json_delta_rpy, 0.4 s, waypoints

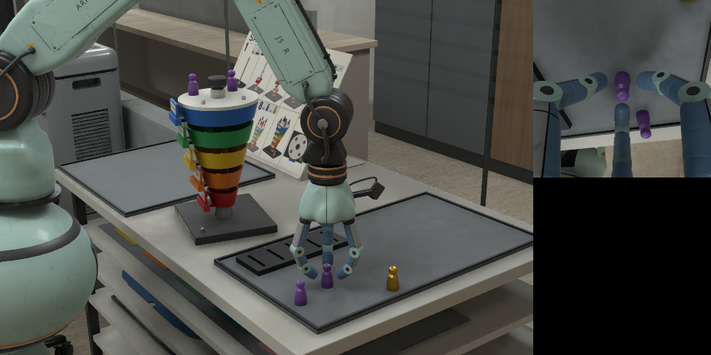R 360 -294 821, 0 0 -100, -63 -78 0, 35, tips 0 -25 146, 22 12 146, -22 13 146. Base. Camera -327 -1188 1389, 51 79 -34, 83 -55 -3

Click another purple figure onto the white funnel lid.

{"arm": {"position": {"x": 0.0, "y": -0.2, "z": -14.2}, "rotation": {"roll": -0.1, "pitch": -0.2, "yaw": 0.0}, "thumb": {"thumb_x": 0.0, "thumb_y": -0.1, "thumb_z": 0.0}, "index": {"index_x": 0.0, "index_y": -0.1, "index_z": 0.0}, "middle": {"middle_x": -0.9, "middle_y": 0.3, "middle_z": 0.3}}, "base": {"forward": 0.0, "left": 0.1, "turn_left": 0.0}}
